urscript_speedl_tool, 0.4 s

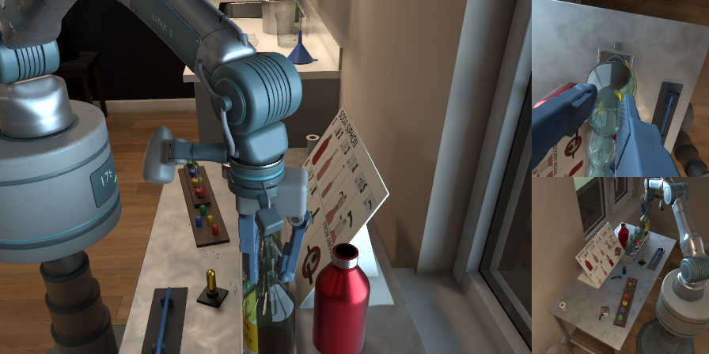R -15 424 495, -1 100 2, -100 -1 9, 27. Base. Camera 707, -1 50 87, 100 1 0

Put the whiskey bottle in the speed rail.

speedl(in_tool([0.002, -0.001, 0.089, 0.00, 0.00, 0.00]), a=5)
rq_move(255)
set_base([0.000, 0.000, 0.000])
